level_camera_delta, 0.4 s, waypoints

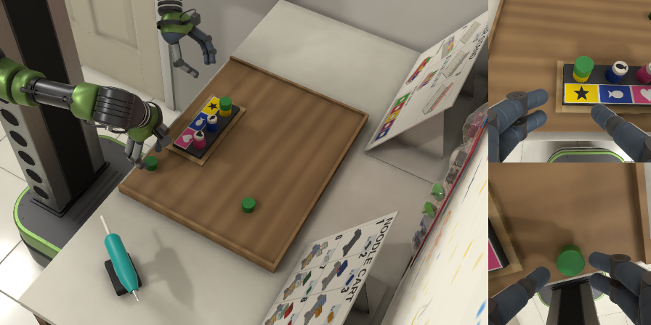R -187 1139 882, 0 100 1, -65 1 -76, 37, tips 0 -28 146, 12 27 146, -12 27 146. L -73 1066 1111, 53 77 -36, -56 0 -83, 42, tips 0 30 146, 12 -29 147, -12 -29 147. Base. Camera 1201, 3 80 60, 100 -3 0

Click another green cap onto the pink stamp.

R501523499500499501501t500501500i500499500m500499500 L501501500500500500499t500499499m500500500 B500500500
